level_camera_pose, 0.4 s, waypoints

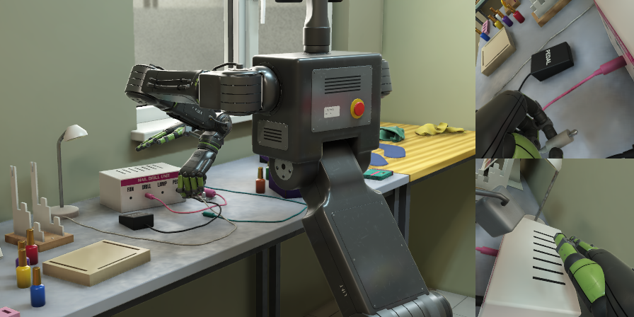R -198 459 2235, -13 96 -25, -94 -20 -27, 30, tips 55 104 75, 27 145 96, 4 153 102, -18 144 98, -40 123 85. L -129 532 2048, 3 100 3, 61 -4 79, 2, tips 17 -34 106, 18 -58 108, 6 -44 63, -10 -42 57, -22 -41 52. Base. Camera 573, 0 20 98, 100 0 0
R451615809487596475406480473030t500500500i500500500m500500500r500500500l500500500 L468633762503600503561496579002t500500500i500500500m500500500r500500500l500500500 B500500500

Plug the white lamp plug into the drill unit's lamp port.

R451620800487596475406480473029i500501499r500499501l500500501 L462634758506600504577493563000t501492497i501508496r499499499l501501501
